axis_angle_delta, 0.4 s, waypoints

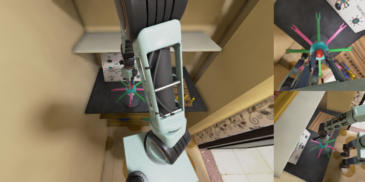R 451 62 215, 0 0 -100, 72 -70 0, 30. Camera -7 118 752, 59 -13 -80, -22 -98 0

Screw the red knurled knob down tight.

position: 0.0 0.0 0.2; rotation: 0.00 -0.02 -1.00 28.4; gripper: 2.6
